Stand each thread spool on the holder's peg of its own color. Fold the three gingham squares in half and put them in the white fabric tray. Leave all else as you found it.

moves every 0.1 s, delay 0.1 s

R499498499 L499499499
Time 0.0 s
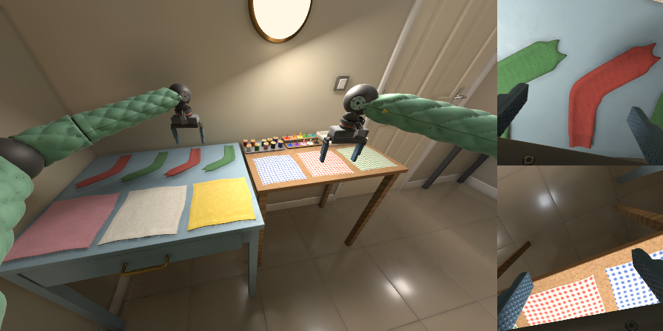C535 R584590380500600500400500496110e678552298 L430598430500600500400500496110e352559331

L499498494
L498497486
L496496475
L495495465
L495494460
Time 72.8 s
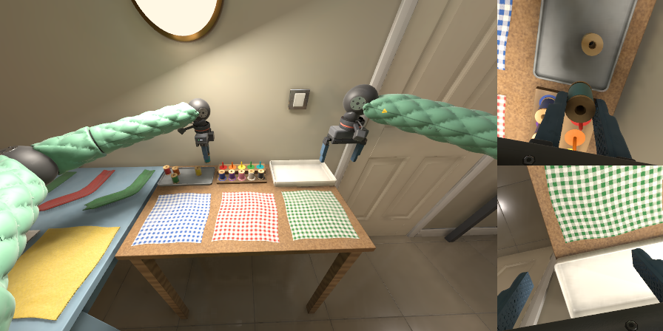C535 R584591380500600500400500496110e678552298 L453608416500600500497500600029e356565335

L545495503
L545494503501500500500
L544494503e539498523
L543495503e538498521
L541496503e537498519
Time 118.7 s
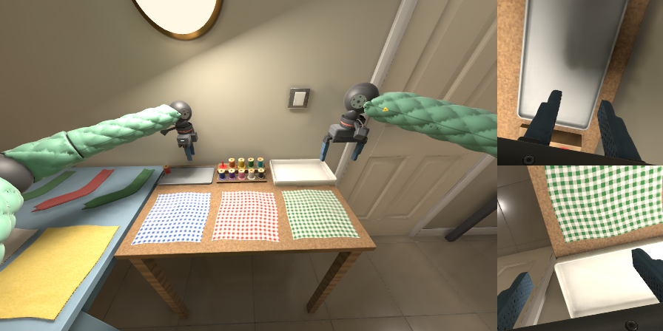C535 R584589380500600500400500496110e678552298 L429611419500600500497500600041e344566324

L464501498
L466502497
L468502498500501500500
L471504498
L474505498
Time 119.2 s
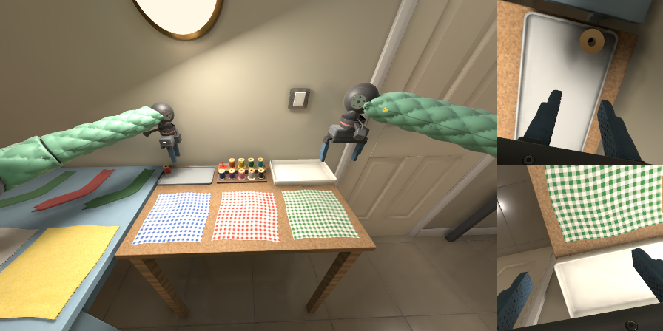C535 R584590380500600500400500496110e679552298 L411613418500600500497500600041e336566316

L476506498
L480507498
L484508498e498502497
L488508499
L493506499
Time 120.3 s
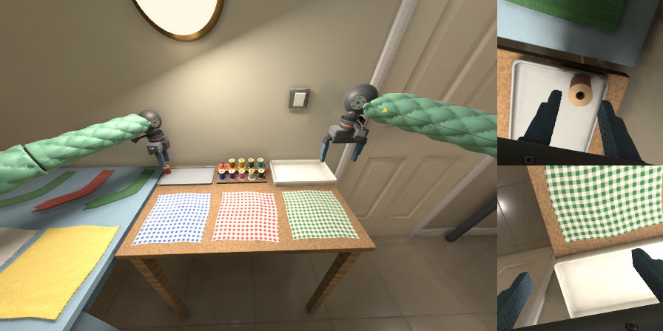C535 R584590380500600500400500496110e679552298 L398620418500600500498500600041e331568309

L501498499
hold
hold
L500499499
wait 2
L499500499
L499502499
L499505498
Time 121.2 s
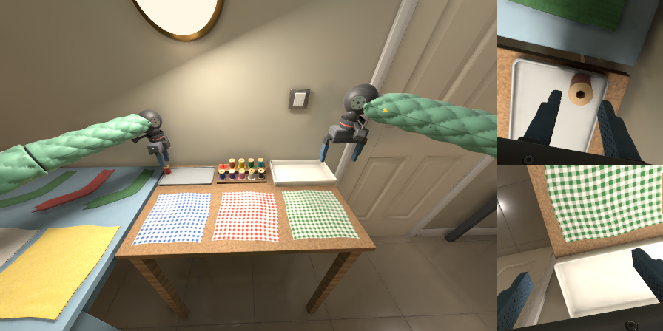C535 R584590380500600500400500496110e679552298 L398620418500600500498500600041e331569310

L499507498
L499507499
L500507499
L500507499
L500507499
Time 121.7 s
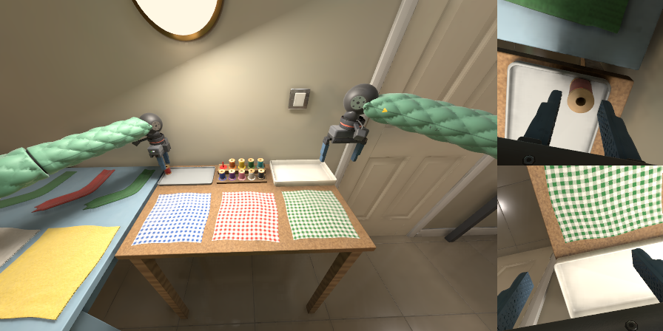C535 R584590380500600500400500496110e679552298 L398624417500600500498500600041e331570309

L500506499
L500506499
L500504499
L500502499
L500500499
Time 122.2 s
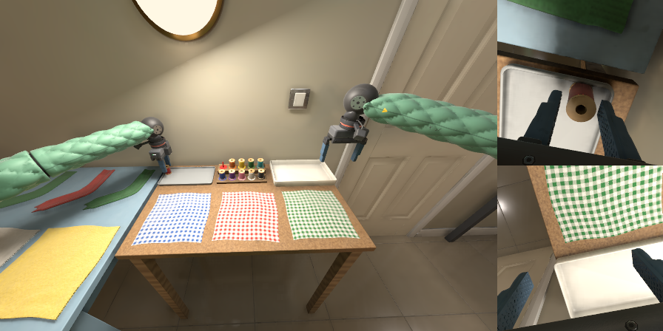C535 R584590380500600500400500496110e679552298 L398628417500600500498500600041e331572309

L500499499500499501493
hold
L500498499500500500493
hold
L499499499501500500493
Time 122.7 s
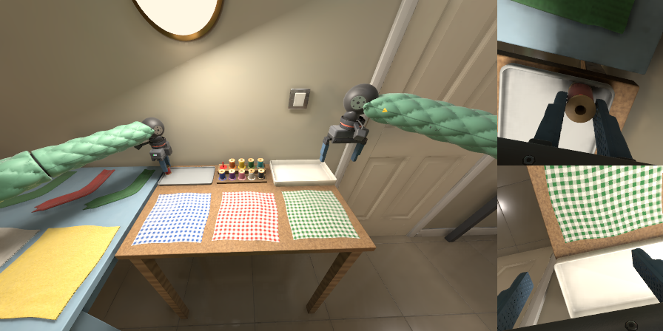C535 R584590380500600500400500496110e679552298 L398628417500600500497500600029e331572309

hold
L500499499500500500500
hold
hold
L500492499
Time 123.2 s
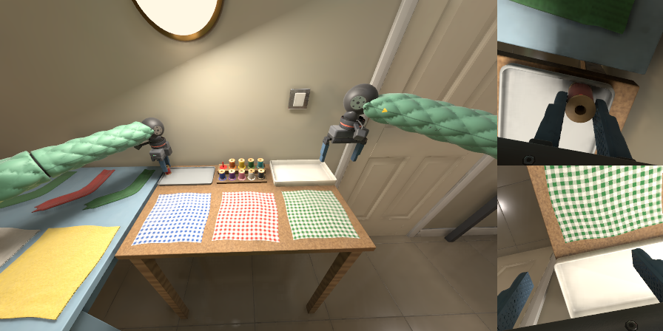C535 R584590380500600500400500496110e679552298 L398628417500600500497500600029e331572309

L500485499
L499477499
L500474499e503490505
L503473499
L509474500
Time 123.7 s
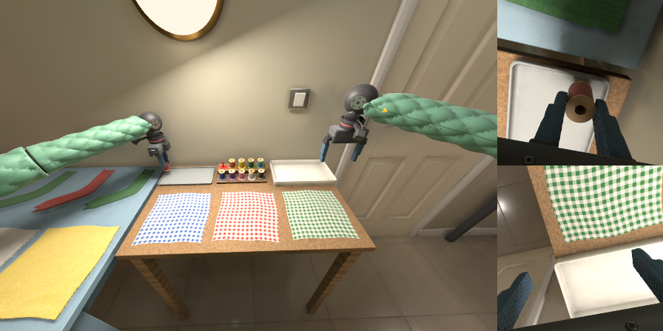C535 R584590380500600500400500496110e679552298 L398621417500600500497500600029e331569309

L519478500
L528481500
L533486500
L536488500
L539490501e521497524
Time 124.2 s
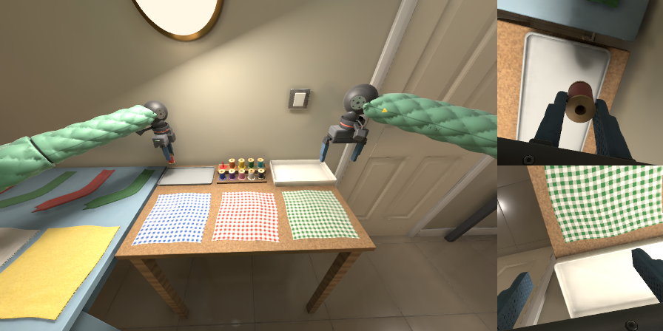C535 R584590380500600500400500496110e679552298 L408610418500600500497500600029e335566315

L541490501
L543491501
L543492500
L544493500
L543494501500500499500e528501525
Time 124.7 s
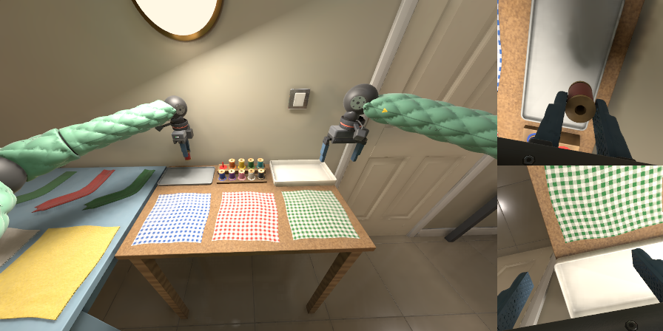C535 R584590380500600500400500496110e678552298 L431606419499600500497500600029e347564327

L542495501e529499525
L539495501e528499523
L536497500
L532498500
L530501500
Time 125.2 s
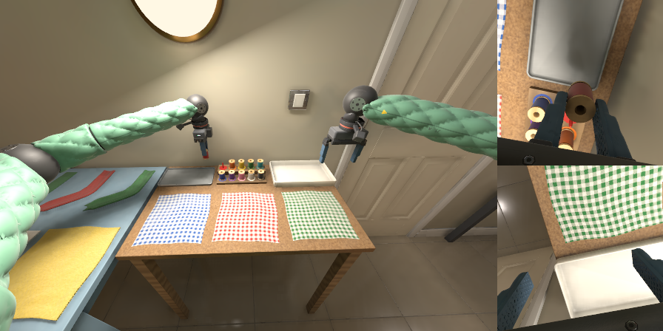C535 R584591380500600500400500496110e678552298 L450606419500600499497501600029e356564335

L528502500
L524503500
L520504499
L515505499
L512506499e514503509
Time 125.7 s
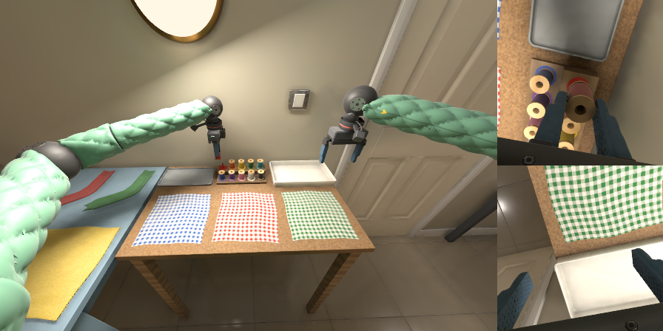C535 R584591380500600500400500496110e678552298 L464608420500600500497500600029e365566341

L507505499
L503503499
L500500499
L499500499
hold
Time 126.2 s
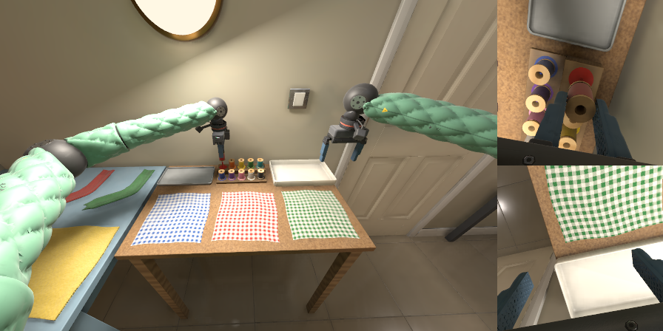C535 R583590380500600500400500496110e678552298 L468609420500600500497500600029e368566343

hold
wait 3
L498499499
hold
hold
hold
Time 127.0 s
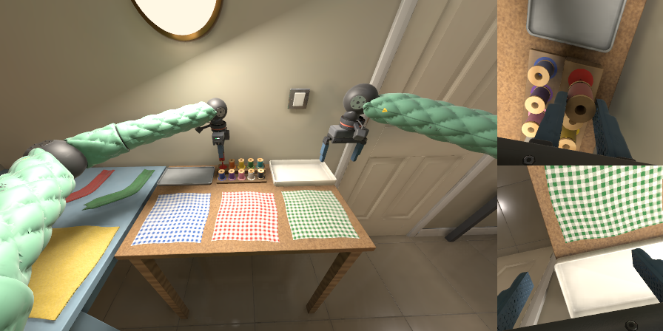C535 R583590380500600500400500496110e678552298 L468609420500600500497500600029e367566343

L499499499
L499502499500501500500
L499504499
L500505499
L500504499501500500500
L499504499
L499504499
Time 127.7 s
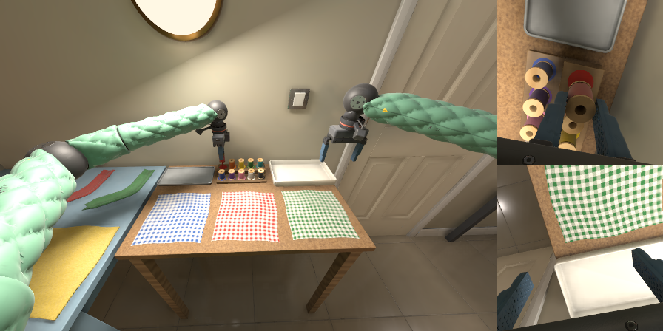C535 R583590380500600500400500496110e678552298 L468612420500600500498500600029e368567343

L499505499
L499505499
L499505499
L499505499
L499505499
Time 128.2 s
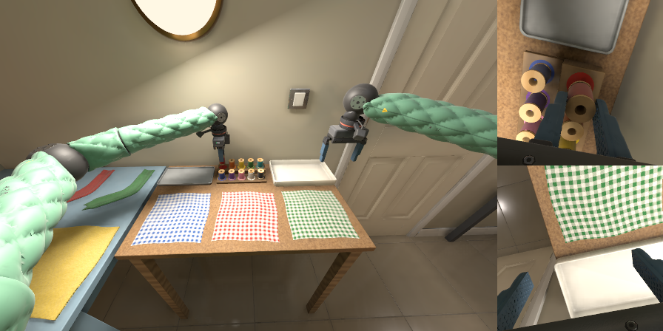C535 R583590380500600500400500496110e678552298 L468615420500600500498500600029e367569343

L499504499
L499504499
L499504499
L499505499
L499505499
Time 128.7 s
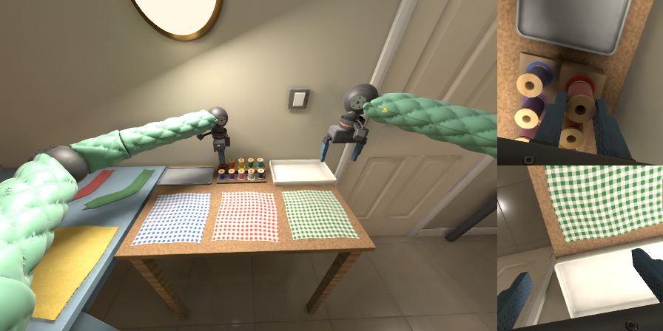C535 R583590380500600500400500496110e678552298 L468618420500600500498500600029e367570342

L500504499
L499503499
hold
L499500498
hold
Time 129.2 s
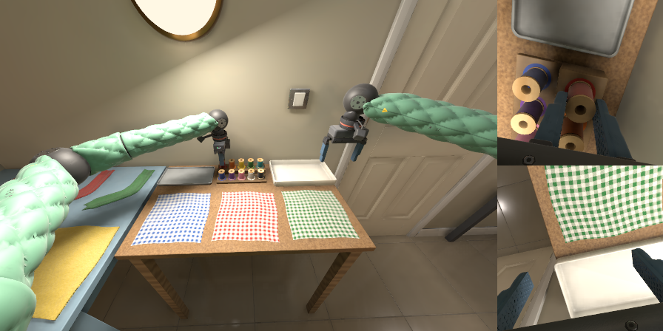C535 R583590380500600500400500496110e678552298 L468620420500600500498500600029e367571342

hold
L499499499500500500512
hold
hold
hold
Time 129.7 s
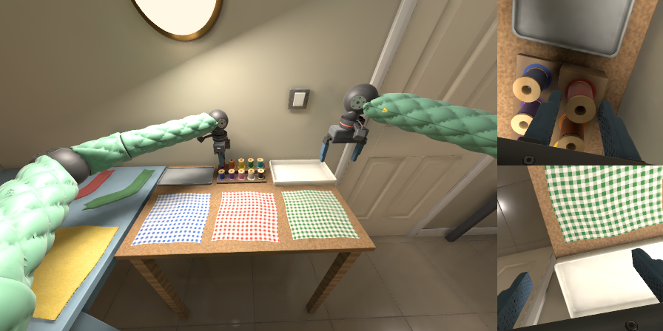C535 R583590380500600500400500496110e678552298 L468621420500600500498500600041e367571342

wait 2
R501499497500504500500 L500494499
R502501495500509500494 L500490499
R504502493500514500500 L499484499
R505504491500518500490 L499482498e505491504
R506504491500520500500 L501480496
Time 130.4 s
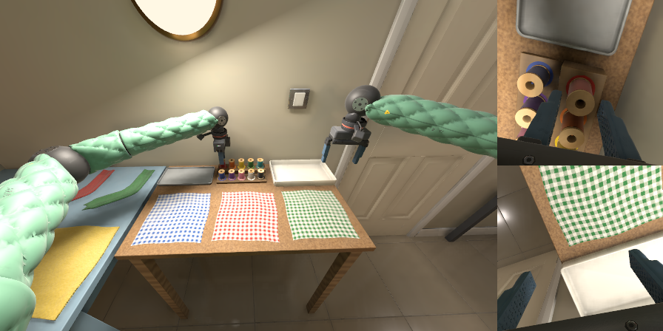C535 R585591378500600500401500511100e679552296 L468617420500600500498500600041e367570342

R505505491500519500497 L504481493500500500503
R505505491500519499500 L508483488
R505506491500519499496 L512485484
R504505491500518500500 L515490481
R503505491500517500496 L516495480
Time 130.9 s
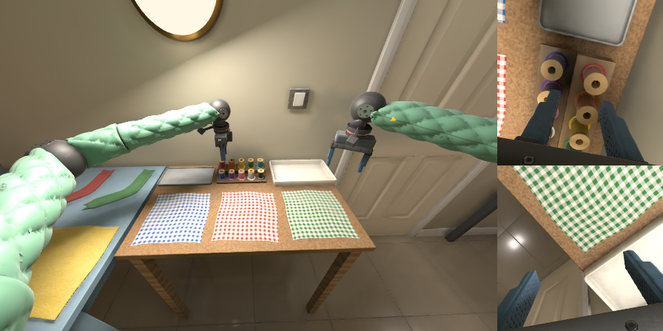C535 R588595374500600500410500544093e682554291 L472609415500600500498500600044e368566343

R503506492500517500500e502499496 L519498480
R503507492500517500496e502499496 L522500479
R503506492501516500500e502504496 L525501477499500500503
R502507491500515500497e501506498 L527501475
R502508492500515500500e501505498 L529502475
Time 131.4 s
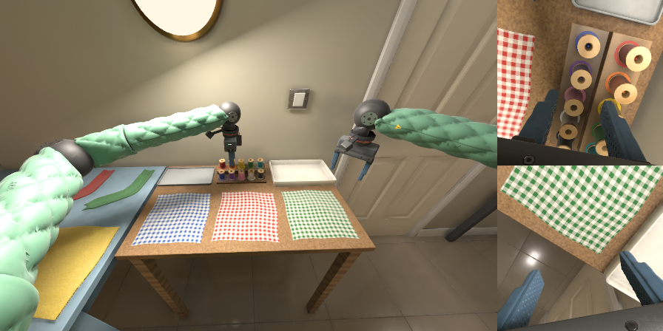C535 R590599370500600500427500568082e684555287 L483609404500600500498500600047e371566345

R502507493500515500496e501503498 L531502475
R501508492500514500500e501503498 L533503473
R500507492500513500496 L533503473
R500508492500513500500 L534504473
R500508493500513500497 L534504473500500499500
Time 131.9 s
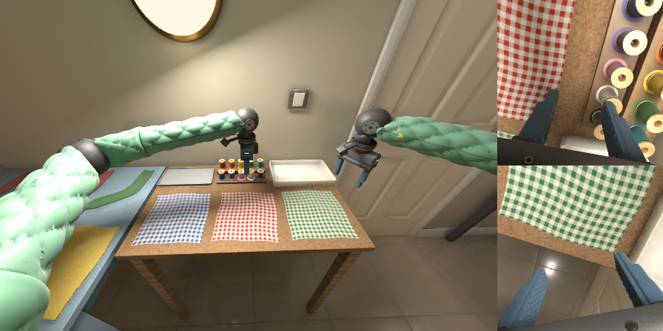C535 R591604367500600500447500584074e685556283 L499611392499600500498500600047e380568350

R500508493500512500500 L534504472
R499508493501512499496 L534504472500500500503e528505511
R499509492501511499500 L532505473500500500500e530502511
R499509492500511500496 L531504475e529505510
R499509493500511500500 L529505475e526509508
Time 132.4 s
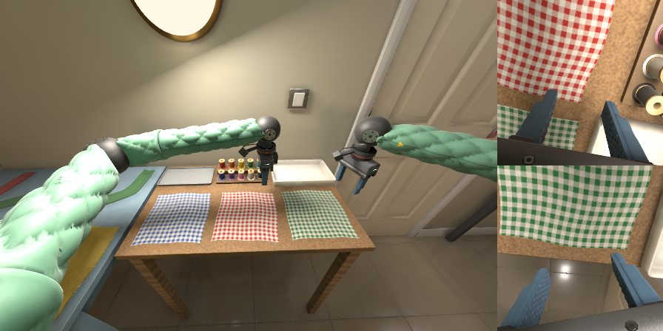C535 R591609363500600500467500595063e686558281 L518614377500600500498500600050e395570356

R498509493500510500496 L527505477e525509507
R496509493500510500500 L524505479e523507506
R495511492500510500495 L521506480e524506506
R495511492500510500500 L520505481e522507505
R495512492500510500497 L520505480
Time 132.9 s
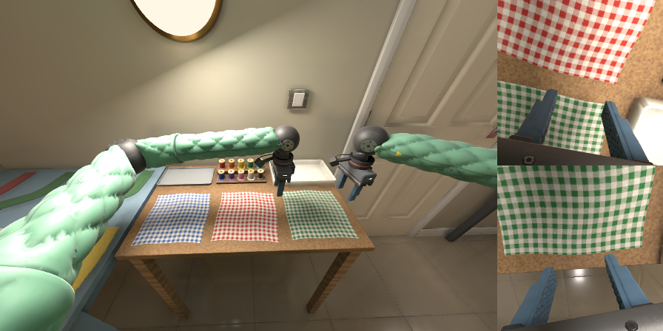C535 R590615360500600500484500599054e686559280 L530617368500600500498500600050e404572358

R495511493500509500500 L520505480
R496512494500507500500 L518507481
R496511495500505500500 L516508483
R497512496500503500500 L513508485
R498511498 L509509489
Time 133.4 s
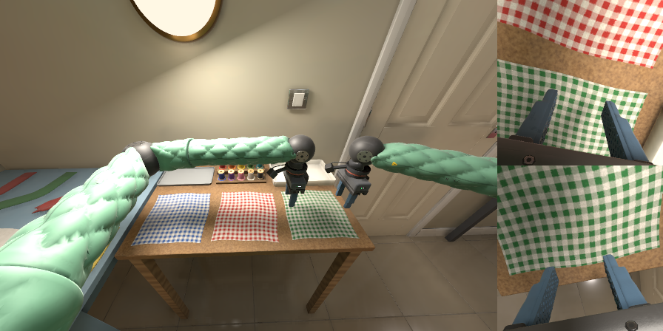C535 R588622358500600500497500600051e686561280 L539622359500600500498500600050e413575360

R499510499 L505509493
R499508499 L502509496
R499507499 L500509498
R499505499 L499508499
R499503499 L499506499
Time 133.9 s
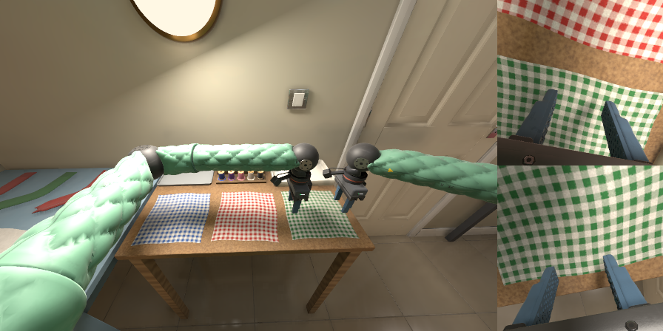C535 R588628358500600500497500600051e686562280 L542627356500600500498500600050e416579360

hold
hold
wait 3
R499498499
R498497499
hold
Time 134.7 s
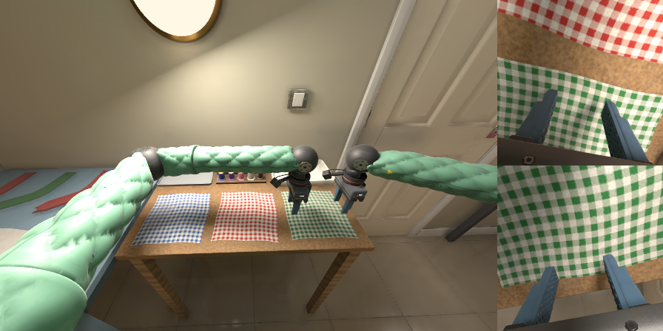C535 R588628357500600500497500600051e686563280 L542628356500600500498500600050e416580360

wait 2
R500500499 L500500499
R500502499 L500502499
R500504499501501500500 L500505499
R500506499 L500506499
R500507499 L500507499
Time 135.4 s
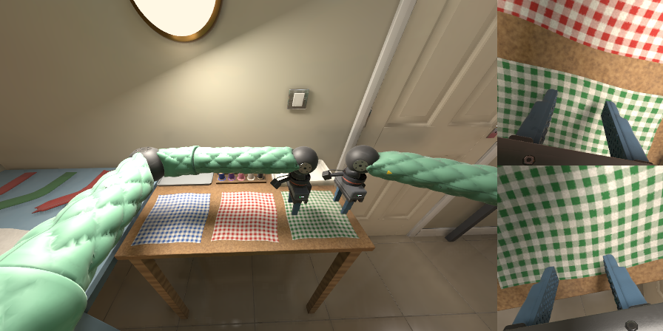C535 R588629358500600500497500600051e686563280 L542630356500600500498500600050e416581360

R500507499 L500507500
R500507499 L500506500
R500505499 L500505499
R499503499 L500504499
R499502499 L499502499501499500500
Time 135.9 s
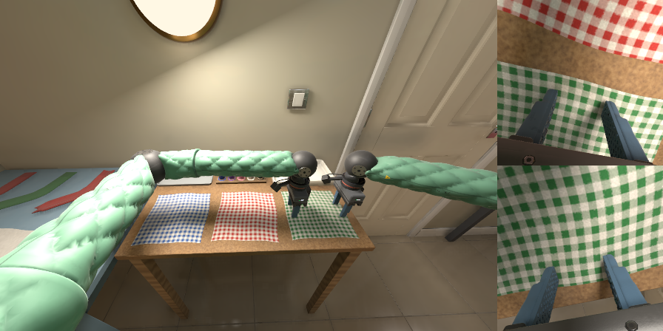C535 R588634357500600500498500600051e686564279 L542634357500600500498500600050e416583360

L499500499
L499499499500500500500
hold
hold
L499499499
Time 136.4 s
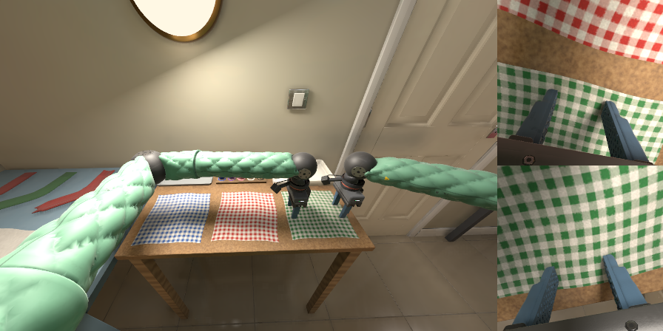C535 R588635357500600501498499600051e686564280 L542635357500600500497500600050e416583360

R499499499 L499500499
R499501499 L499501499
L499501499
R499501499 L499501499
R499501499 L499501499
R499501499500500500492 L499502499500500500493
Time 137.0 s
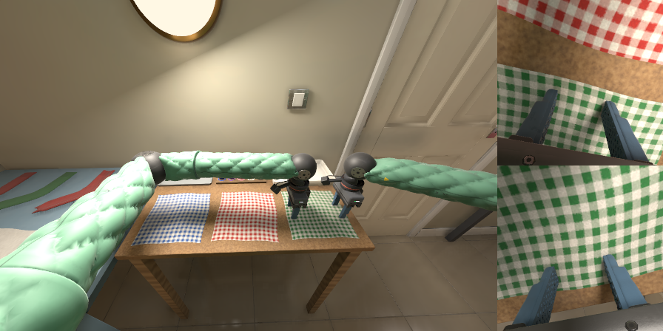C535 R588635357500600500498500600051e686565280 L542636357500600500497500600050e416584359

hold
R500501499
hold
hold
hold
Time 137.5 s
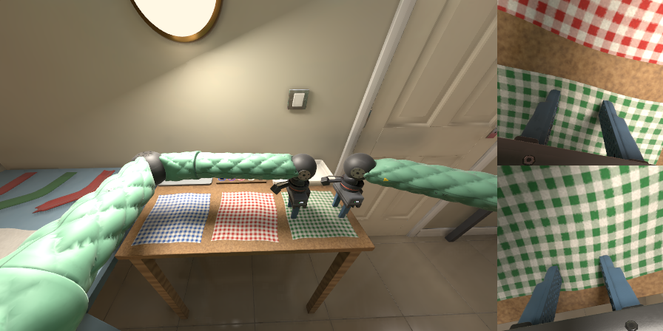C535 R588636358500600500498500600044e686565280 L542636357500600500497500600044e417584360

R499501500500500500490 L499501499500500500490
R499501500500500500490 L499501499500500500490
R499500499501500500494 L499501499500500500493
hold
R500501499500500500500
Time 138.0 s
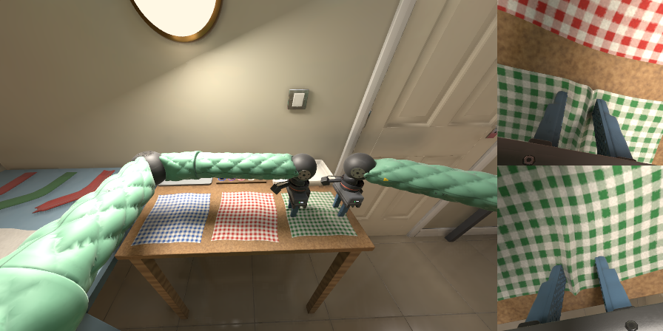C535 R588636358500600501498499600034e686565280 L542636357500600500497500600030e417584360

hold
R499498499 L499499499
hold
L499499499500500500503
hold
